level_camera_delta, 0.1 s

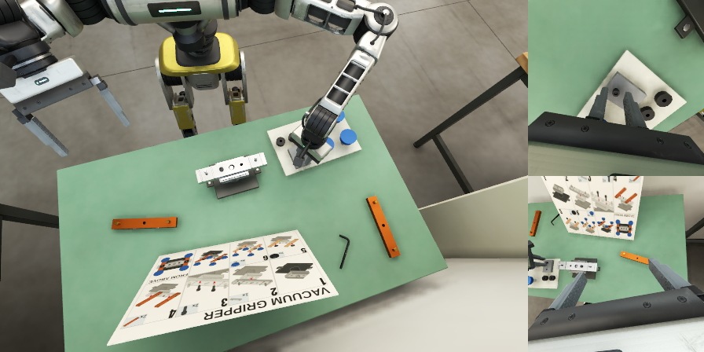R -307 414 222, 31 82 -48, -85 0 -53, 110. L 154 709 310, 0 100 0, -71 0 71, 28. Base. Camera 762, 3 94 33, 100 -4 0

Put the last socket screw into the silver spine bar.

L500509500500500500500 B500500500
